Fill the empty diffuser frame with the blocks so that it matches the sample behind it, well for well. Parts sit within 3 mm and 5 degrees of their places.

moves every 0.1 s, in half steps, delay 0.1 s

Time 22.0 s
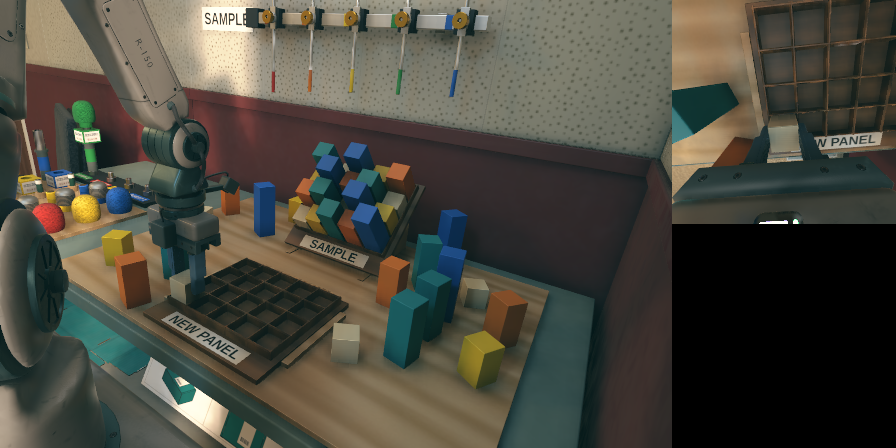C522 R445590395500600500583500444037e426454354

hold
hold
R500502500500500500517
hold
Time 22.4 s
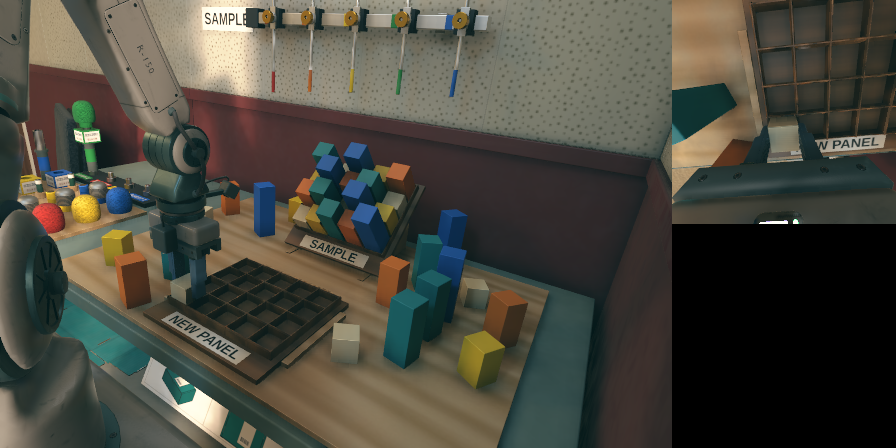C522 R445591395500600500583500444037e426455355

hold
hold
R502486499
R502464499
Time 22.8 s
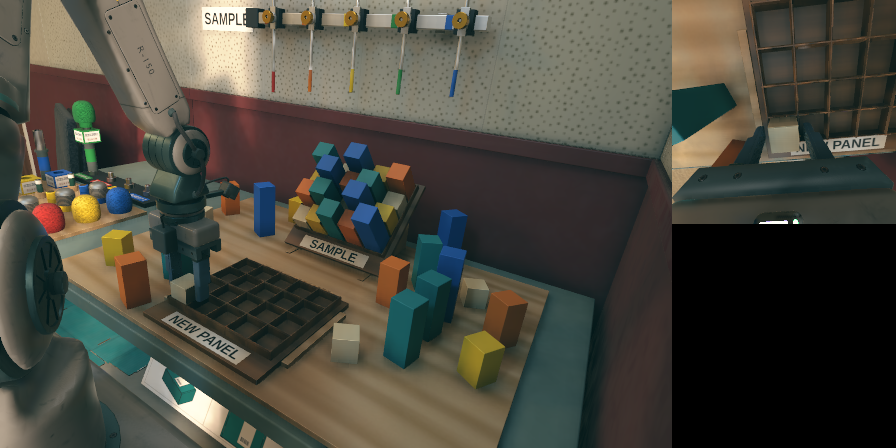C522 R445591395500600500583500444054e426455356

R517446493500496500500
R545440481500488500500
R575452471500482500500
R592468464500478500500
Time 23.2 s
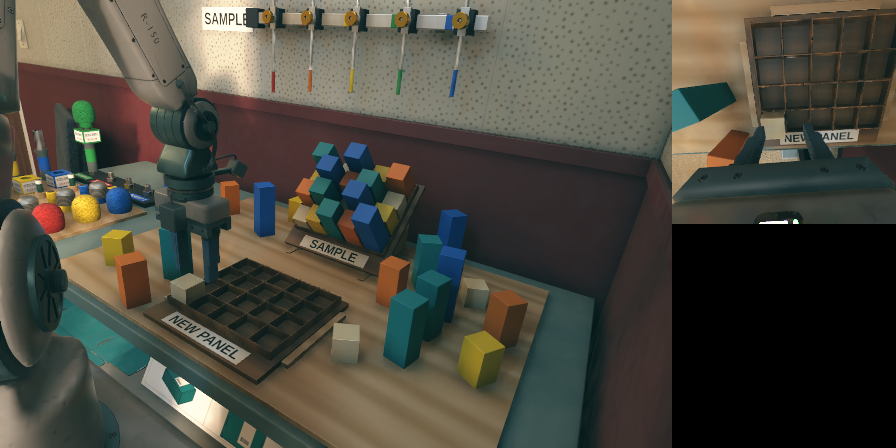C522 R451580392500600500586500449054e428450347

R599484461500476500500
R601496460500476500500
R603504459499476498500
R604508461499476498500
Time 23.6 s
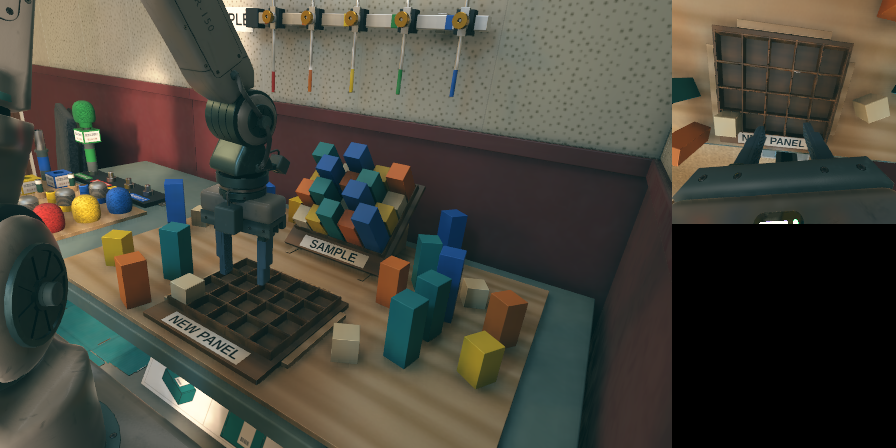C522 R472577384500600501593501464054e439447342

R604512461499474498500e548510518
R603514459499474498500e552514520
R598518462499476498500e557516519
R590520465500478500500e559518515
